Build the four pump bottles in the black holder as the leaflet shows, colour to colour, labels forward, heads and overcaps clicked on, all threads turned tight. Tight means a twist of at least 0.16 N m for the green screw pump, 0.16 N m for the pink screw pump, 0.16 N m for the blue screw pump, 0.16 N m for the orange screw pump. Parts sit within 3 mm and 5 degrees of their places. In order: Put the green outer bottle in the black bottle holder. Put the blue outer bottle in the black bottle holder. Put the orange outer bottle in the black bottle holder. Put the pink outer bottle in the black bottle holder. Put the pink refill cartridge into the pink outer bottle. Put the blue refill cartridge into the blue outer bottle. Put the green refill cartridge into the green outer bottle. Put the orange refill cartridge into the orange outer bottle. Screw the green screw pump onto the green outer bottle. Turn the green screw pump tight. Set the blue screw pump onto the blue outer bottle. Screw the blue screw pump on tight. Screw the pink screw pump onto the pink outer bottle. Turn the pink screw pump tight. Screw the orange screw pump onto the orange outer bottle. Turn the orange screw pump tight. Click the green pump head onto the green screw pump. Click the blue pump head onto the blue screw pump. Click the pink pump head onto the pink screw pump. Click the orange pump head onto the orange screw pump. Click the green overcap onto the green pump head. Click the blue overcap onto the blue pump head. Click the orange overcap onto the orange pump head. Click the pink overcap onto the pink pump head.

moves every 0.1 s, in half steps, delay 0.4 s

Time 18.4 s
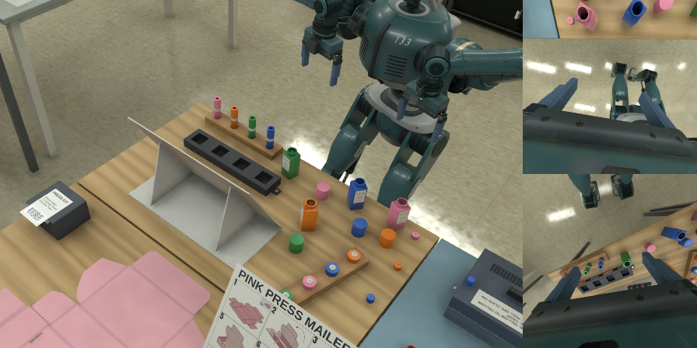C544 R546729588500600500561500421110e509688652 L614745549500600500438500578110e686677533

hold
R500496500 L500496500
R500484500e500484500 L500484500e500484500
R500466500e500466500 L500466500e500466500
R500454500e500456500 L500454500e500456500
R500446500e502454500 L500446500e502456502
R500452500e502456500 L500452500e502458502
R500458500e500458500 L500460500e500460500
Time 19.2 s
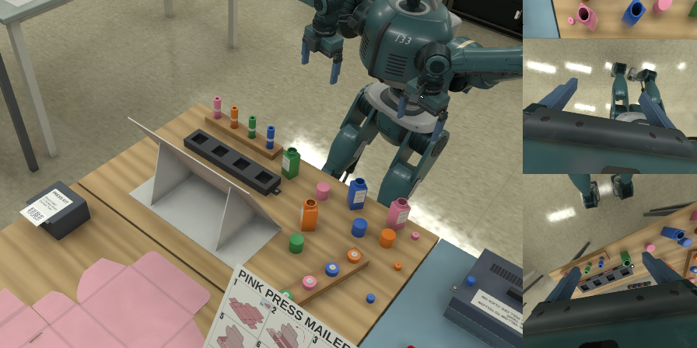C544 R546726588500600500561500421110e510686652 L614743549500600501438500578110e686676533

R500460500e500460500 L500460500e500458500
R500462500e500460500 L500460500e500458500
R500462500e500460500 L500462500e500460500
R500466500e498462500 L500466500e498462498
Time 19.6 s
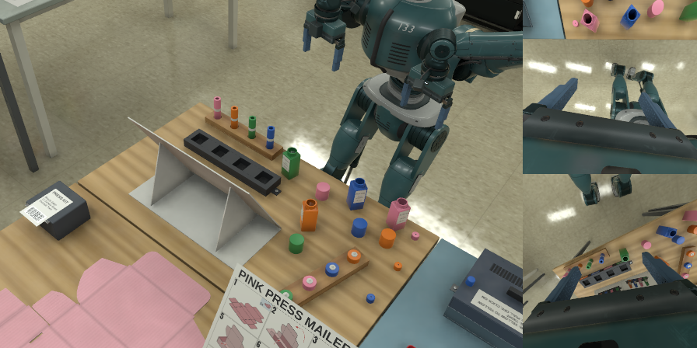C544 R546716588500600500561500421110e510676652 L614732549500600500438500578110e686666533

R500478500e496470500 L500480500e498466496
R500494500
L500500500
hold
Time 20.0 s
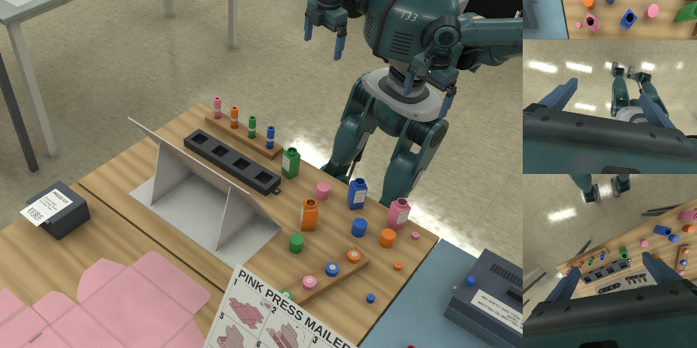C544 R546706588500600500561500421110e510665652 L614722549500600500438500578110e686655533

hold
hold
B503499502
B513497510
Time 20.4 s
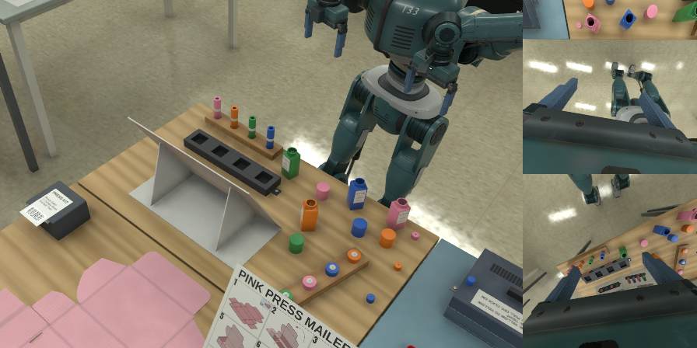C544 R546706588500600500561500421110e509664652 L614722549500600500438500578110e686653533

B528495522
B542493533
B551491540
B555491543
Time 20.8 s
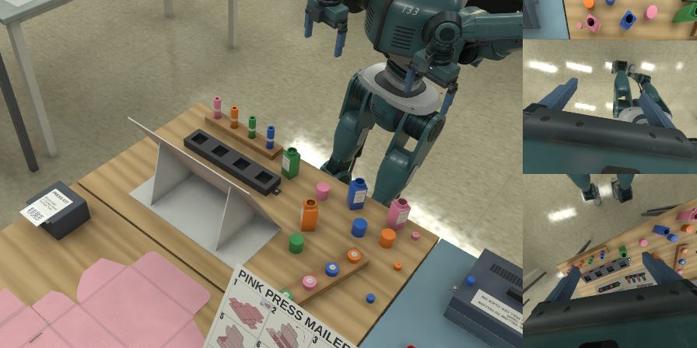C544 R546705588500600500562500421110e509664652 L613722549500600500437500578110e686653533

B554491542
B548492538
B537493530
B523496519
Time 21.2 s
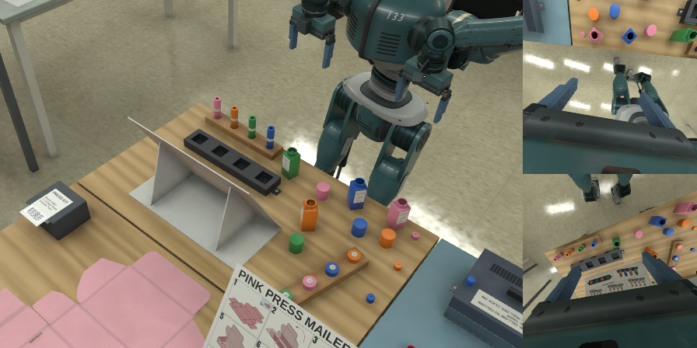C544 R534705571500600500569500428110e494664634 L605722539500600500430500571110e680653531

B509499507
hold
hold
hold
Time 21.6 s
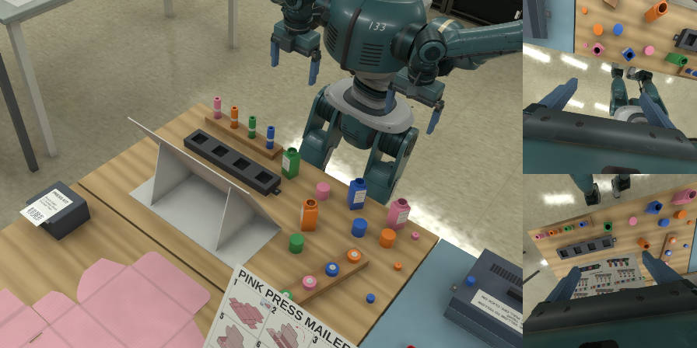C544 R524706551500600501577500436110e475664605 L598722527500600501422500563110e673653527

hold
hold
hold
R502502500500502500460
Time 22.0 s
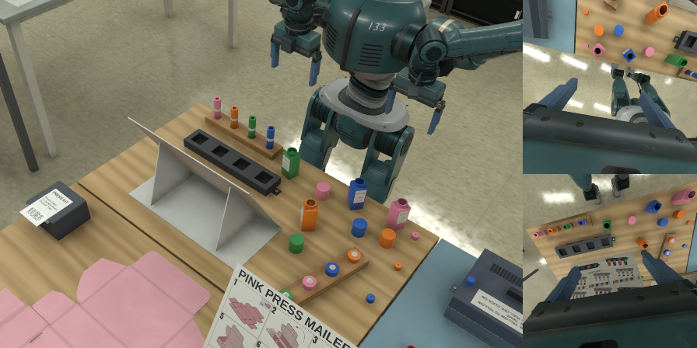C544 R525705552500600500577500436110e475664605 L599722527500600500422500563110e673653527

R502516498498516502460
R506532496498532502460
R512550493496544504461
R516564491496552504500
R515574489496560506500
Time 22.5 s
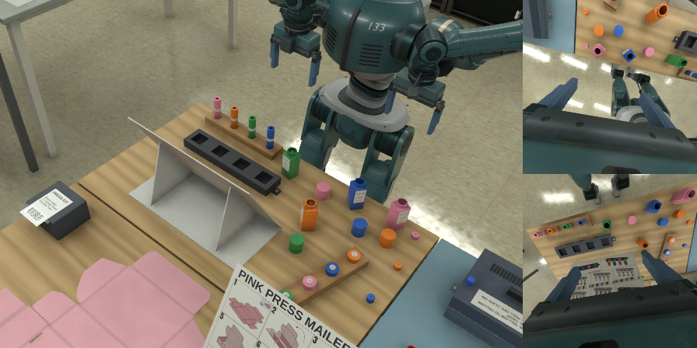C544 R525706551500600500576500435103e475664605 L599722527500600500422500563110e673653527

R515578489496566508500
R518580491496570508500e524500467
R516578491498574508500
R514578493500578508500
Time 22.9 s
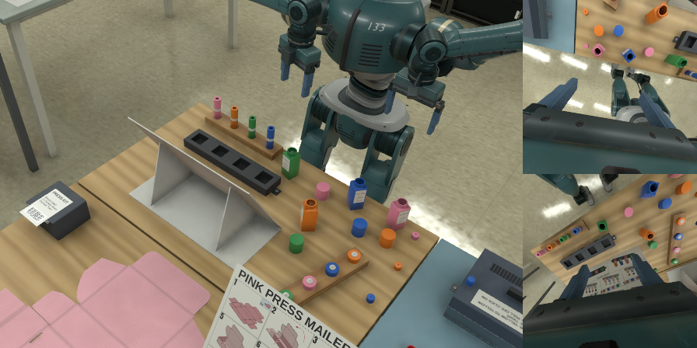C544 R527718549496600498548500412067e476665602 L599722527500600500422500563110e673653527

R514582493500578508500
R512582495502578510500
R512580497504576510500
R510582499504572508500
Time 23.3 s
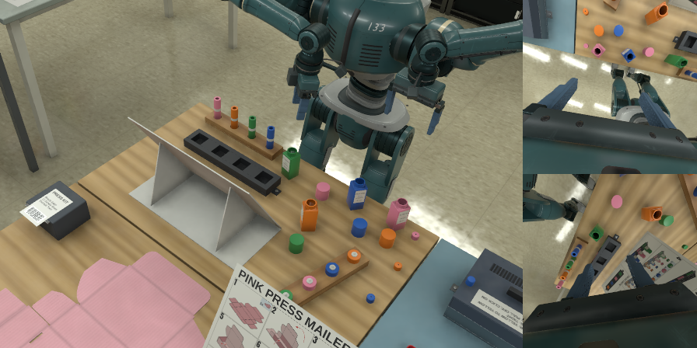C544 R530735547488599501496501400060e482667593 L599722527500600500422500563110e673653527

R508580500504568506500
R506578500504564506500e519538471
R506570502504556504500
R506556502504548502500
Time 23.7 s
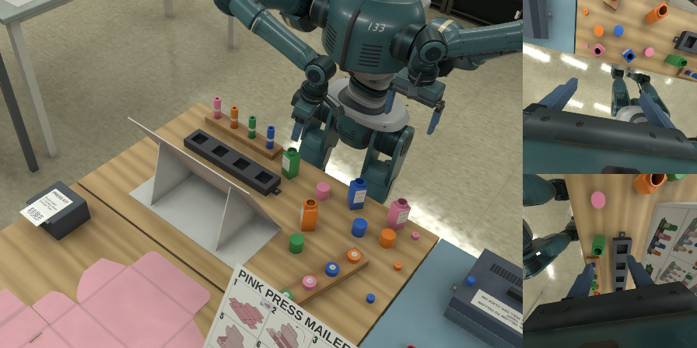C544 R533751547485598510447501415060e487672585 L599722527500600500422500563110e673653527

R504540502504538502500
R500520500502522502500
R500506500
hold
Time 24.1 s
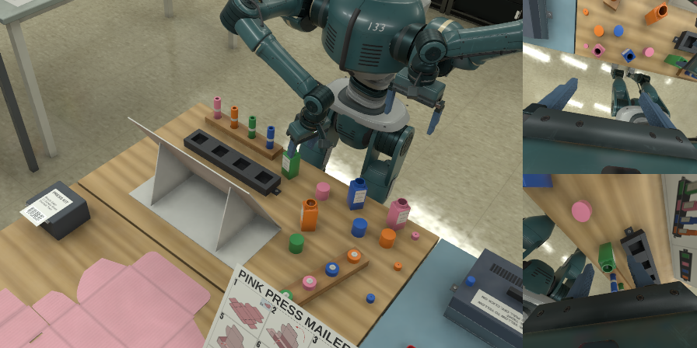C544 R534770547489597522412500453060e491683578 L599722527500600500422500563110e673653527

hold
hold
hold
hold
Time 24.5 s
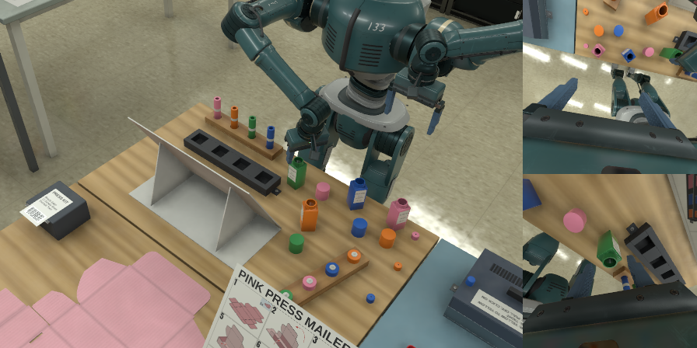C544 R535774547491597524406500466060e491684578 L599722527500600500422500563110e673653527

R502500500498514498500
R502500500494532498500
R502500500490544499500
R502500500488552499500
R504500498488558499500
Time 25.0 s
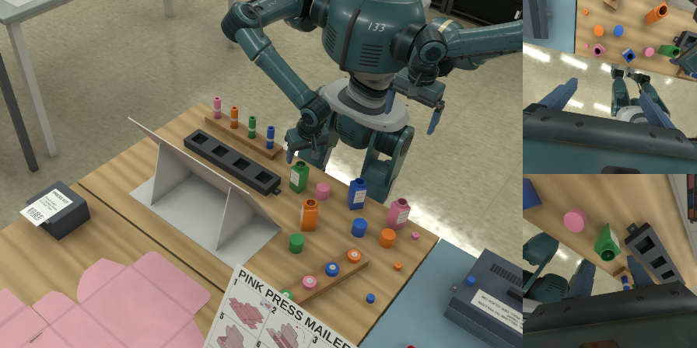C544 R535774547491597524406500465060e491684578 L599722527500600500422500563110e673653527

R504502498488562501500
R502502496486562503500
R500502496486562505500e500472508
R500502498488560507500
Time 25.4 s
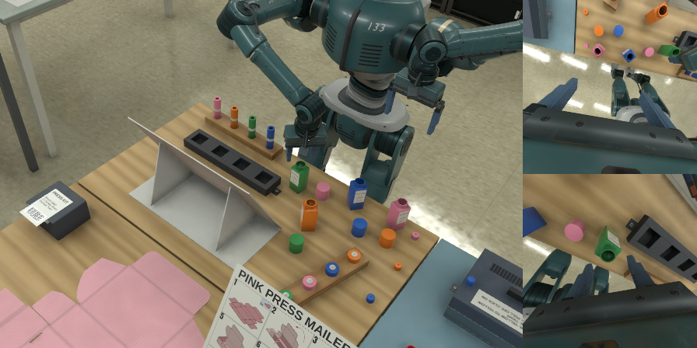C544 R535774547499598519400500495060e488683581 L599722527500600500422500563110e673653527

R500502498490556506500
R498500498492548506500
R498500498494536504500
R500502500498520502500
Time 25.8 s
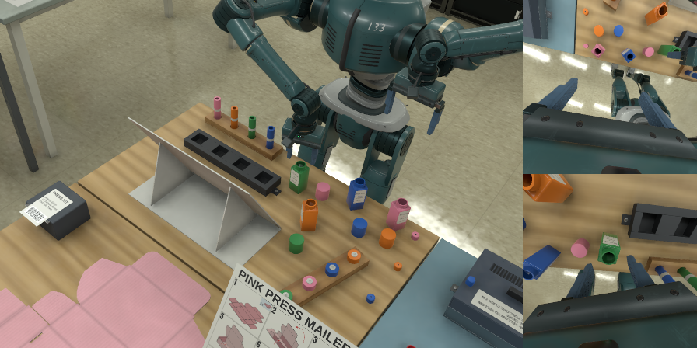C544 R535774546503600508409500541060e486679583 L599722527500600501422500563110e673653527

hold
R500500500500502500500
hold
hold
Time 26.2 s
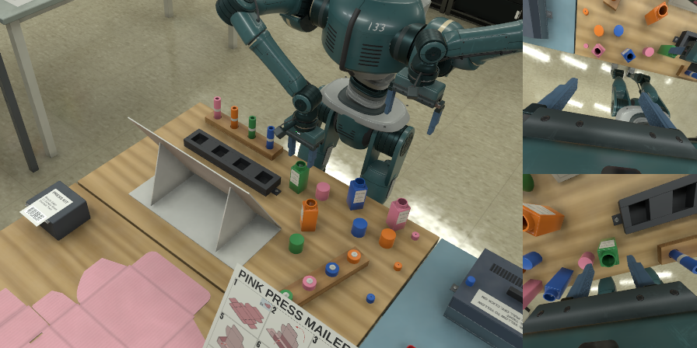C544 R535774545500600500429500570060e488675583 L599722527500600500422500563110e673653527

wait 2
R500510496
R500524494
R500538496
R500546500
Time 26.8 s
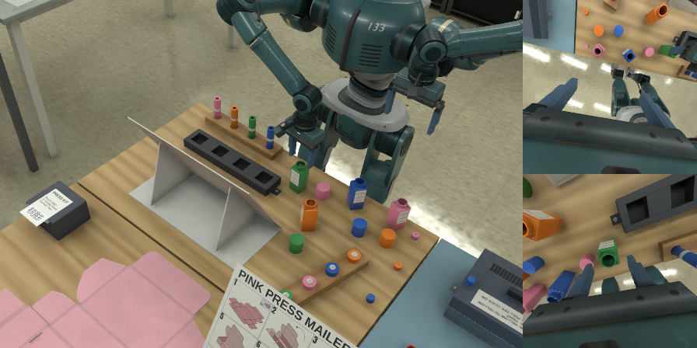C544 R535775545500600500431500573060e488675583 L599722527500600500422500563110e673653527

R502546502
R502540500
R500528500
R500514500
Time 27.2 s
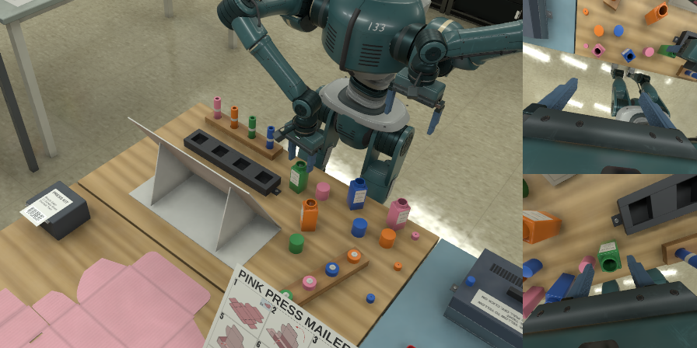C544 R535781545500600500431500573060e489680580 L599722527500600500422500563110e673653527

R500506500
hold
hold
R498500500500500500460
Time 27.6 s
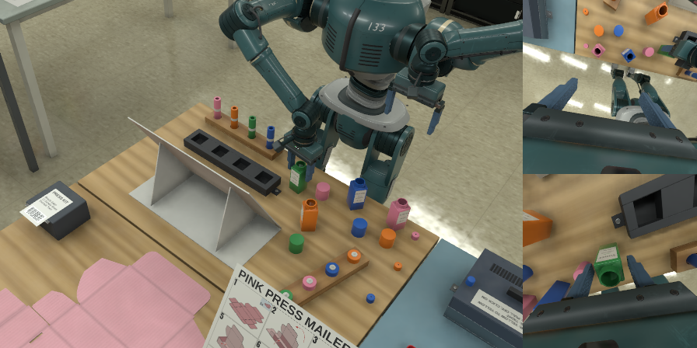C544 R535788545500600500431500573060e490684579 L599722527500600500422500563110e673653527

R498500500500500500460
R500500500500500500460
R500500500500500500460
R500500500500500500490
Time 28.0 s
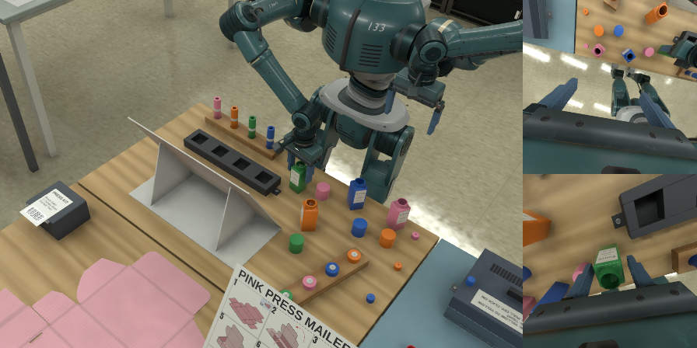C544 R535789545500600500431500573059e490684578 L599722527500600500422500563110e673653527

R500500500500500500490
R500500500500500500490
hold
hold
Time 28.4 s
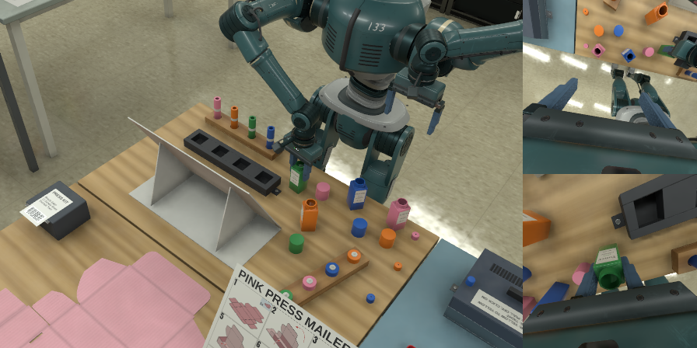C544 R535789545500600500431500573040e490684579 L599722527500600500422500563110e673653527

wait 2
R500486500500492500500 L517492487502504498460
R500476500500484500500 L537488474506510496460
R498476504500476500500 L558504461508512494460
R498482508500466500500 L572528450508512492461e552600489
R497484510500460500500 L572544448508514492500e542578506
R493486512500458500500 L568550449507516490500e531528524
R489486517500452500500 L564558451507516488500e517498525
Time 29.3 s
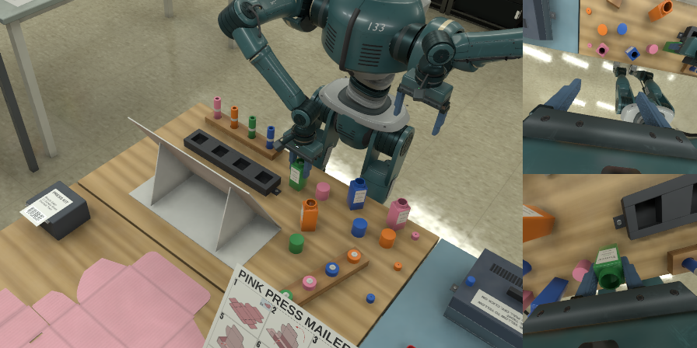C544 R535785545500600500425500567040e490683579 L604720523502600503425499566094e677658527

R487486517500444500500 L558570453507518488500
R485486517500440500500e487484517 L536574464507520488500
R485488513500440500500 L499566488507520486500
R483490511500444500500 L468558508507520486500
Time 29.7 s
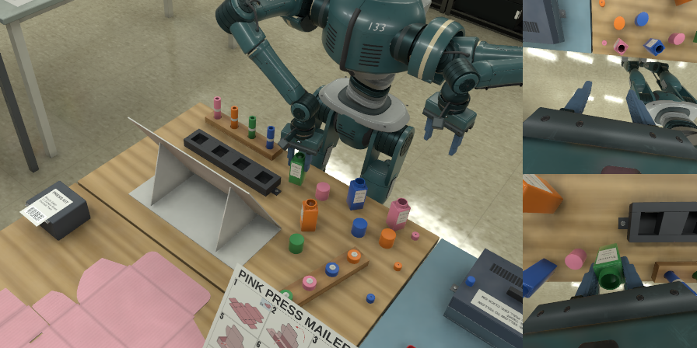C544 R534782547500600500409500541040e488680581 L619730512508599509433499574060e686673528

R484492507500452498500 L459542518505516490500
R488494505500460498500 L461528520504510492500e455654448
R490494504500466500500 L463518522504508494500e448606461
R490496502498468500500 L459514522504510494500e444554461
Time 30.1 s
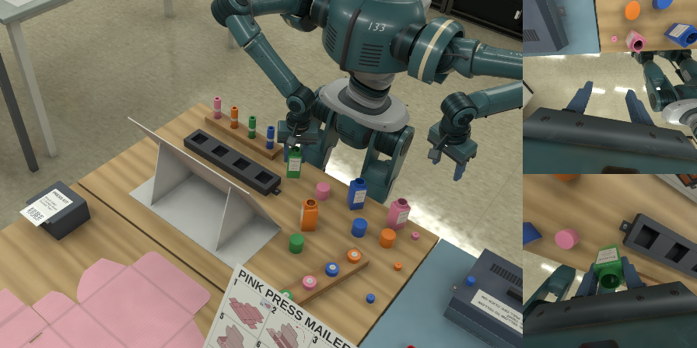C544 R531779551500600500400500498040e485678585 L623744508519597513444500583060e685679524

R488496501498468500500 L457516522504510492500e448524461
R484494501500458500500 L449518527502512492500e432512455
R480494501500448500500 L440520533503514490500e415512450
R478494499500442500500 L432524537505516490500e402514453
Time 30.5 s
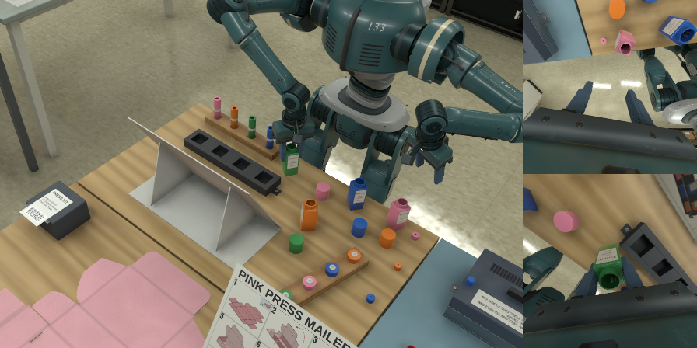C544 R528778552500600500405500468040e482677588 L614750512526596515451499587060e675708511

R476494497498432500500 L420532544505516488500e382516456
R474494495498424500500 L412542548505516488500e368510463
R472496493500420500500 L414554548503518488500e370502472
R472496491500420500500 L428562542503516490500e385494486
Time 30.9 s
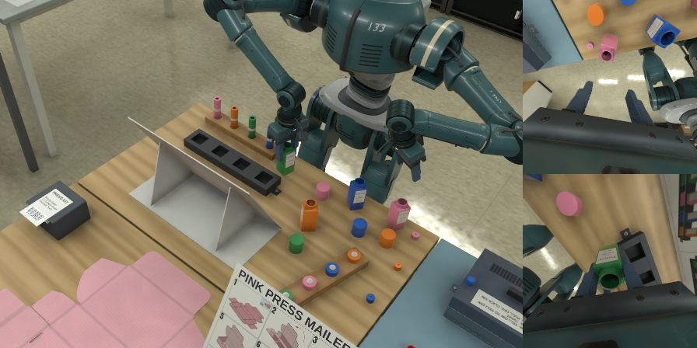C544 R524777552500600500422500438040e479677591 L602754518534593514460500592060e660713501

R474498491500422500500 L453564526504512492500e414492496
R476500491498424500500 L477554513502510494500e448492499
R478500491498428500500 L492532504e478492499
R480502493500430500500
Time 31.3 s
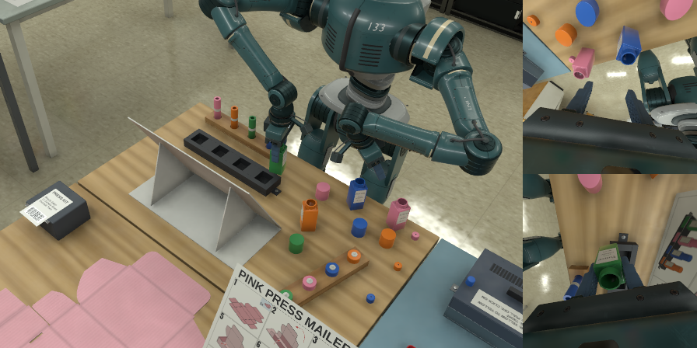C544 R518776551500600500467500405040e476678594 L584764528545589512473501596060e632715493

R482504495500434500500
R484504497498438500500
R488506499498444500500
R494508498500450502500
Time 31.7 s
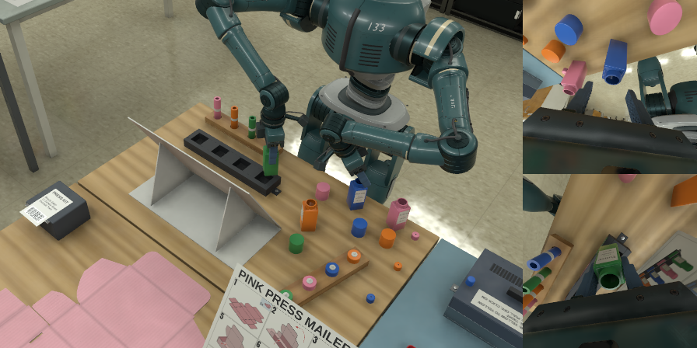C544 R513776549500600500522500403040e473679597 L580774531549587510478501598060e619713492

R496508498500456502500e502502496
R498504500500466500500e502500498
R500502500500480500500
hold
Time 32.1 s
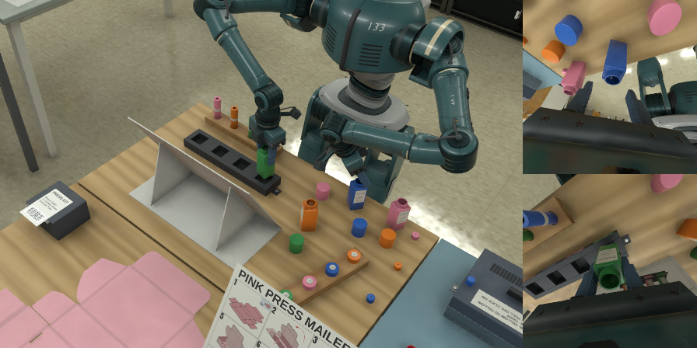C544 R510777549500600500566500425040e471682599 L580774531549587511478500598060e619713492

hold
hold
hold
hold
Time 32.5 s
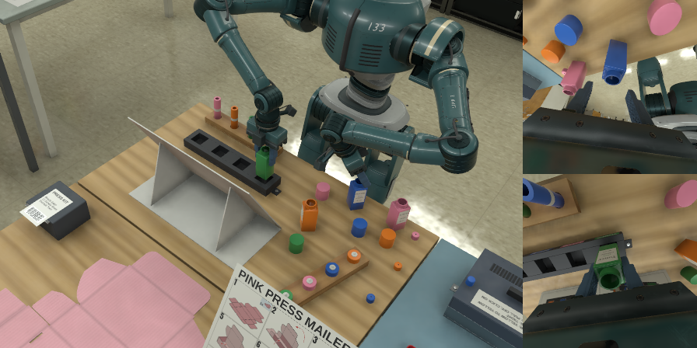C544 R510778548500600500578500437040e472683598 L580774531549587511478500598060e619713492

hold
R498504500498500502500 L500512502
R498510500 L502526504500498500500e496500500
R500518500498502502500 L502542504e490498501
R500524500 L500550500e492508502
R500528500 L500550500
R500530500 L500542500
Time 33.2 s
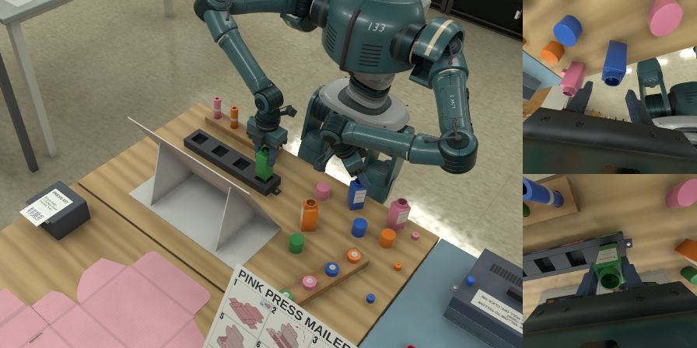C544 R510779548499600499578501437040e472683598 L580776531549587511478500597060e619713492

R500524500 L498528500
R500516500 L500516500
L500508500
hold
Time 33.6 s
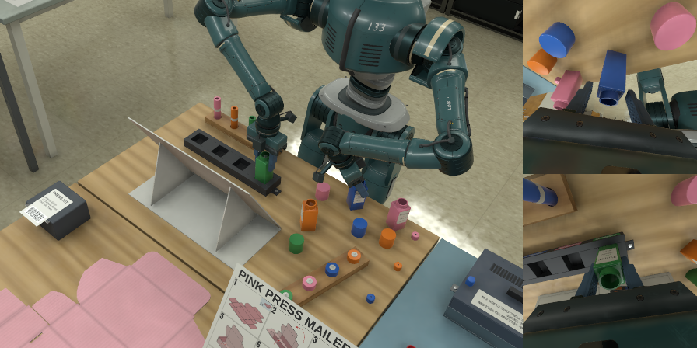C544 R509784548498600499577501436040e472685597 L580786532549587511477500597060e617715493

hold
L500498500500500500460
L500498500500500500460
L500500500500500500460
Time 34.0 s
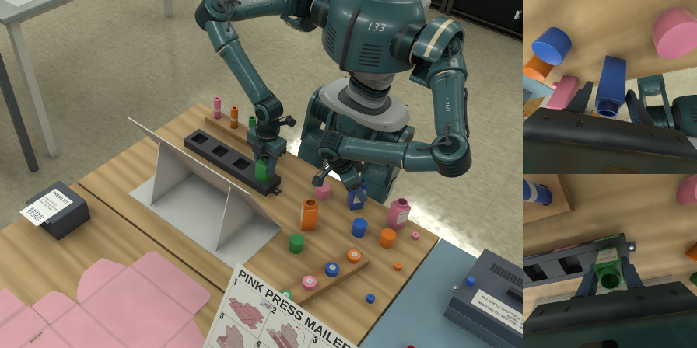C544 R509787548498600499577501436040e473688596 L580789532549587511477500597060e617717493

L500500500500500500460
L500500500500500500460
hold
hold
hold
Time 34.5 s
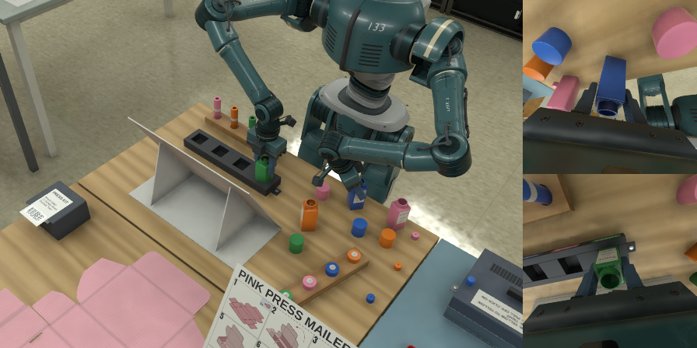C544 R509787548498600499577501436040e473688596 L580789532549587511477500597040e617717493

R500500500500500500512
hold
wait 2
R500484500 L498486502500496500500
R500454500 L494460504500490500500
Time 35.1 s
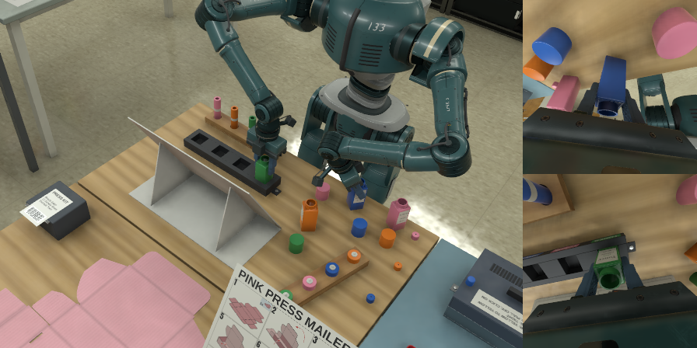C544 R509787548498600499577501436048e473688596 L580789532549587511477500597040e617717493

R492428504 L475436517500478500500
R483416511 L444428537500464500500
R453426522e479452559 L417438552500452500500
R418448538e468466584 L403456563500444500500
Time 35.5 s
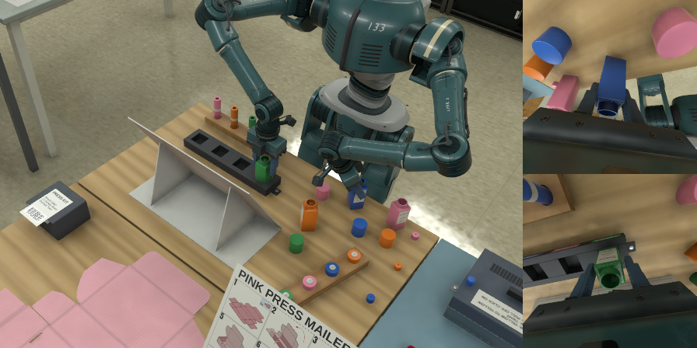C544 R509784548498600499577501436052e472685597 L579787532548587512475500597040e617716493

R396470551e459494602 L395472569500438502500
R389488556e457522610 L391484572500432502500
R385498556e465534608 L387492572500428502500
R385504556500500502500e475540603 L387498570500424502500
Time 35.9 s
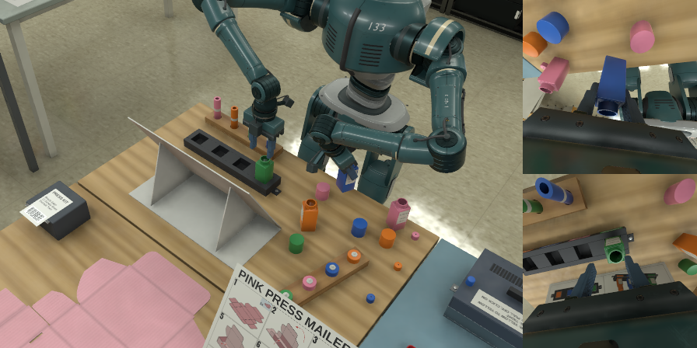C544 R505769551498600498577501436052e469677605 L569774538544587523453500588040e611713493

R387506556 L385502566500422502500
R387508556 L383506560500422504500
R387510554500500500500 L383510556500422504500e451506528
R387512554e501528560 L380512552500422502500
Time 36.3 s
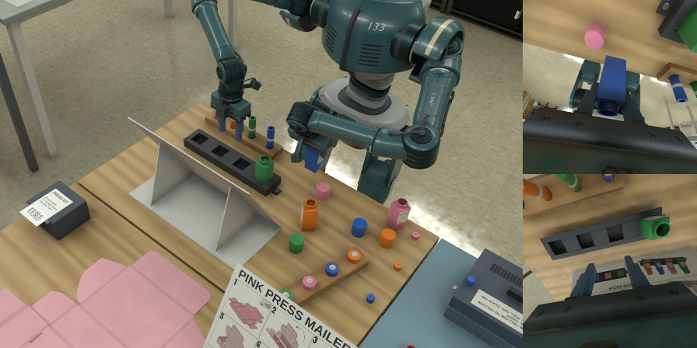C544 R478766564499600499577500436052e459682634 L542769555525587543413501548040e594716499

R400510549e502526546 L378514548498424502500
R424508538 L378516542498428502500
R453502522 L377518532498434504500
R480500509 L379520524498440504500
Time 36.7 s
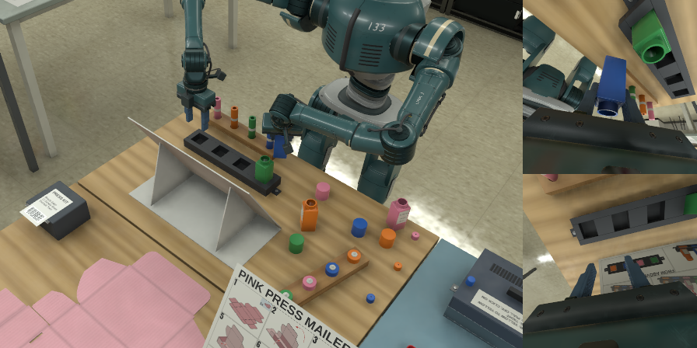C544 R453767576499600498577500436052e459688649 L517770568497587550400501492040e582718506

R496500502 L395522517498448504500
L420526506498456502500
L452522498498468502500
L480512497498484502500
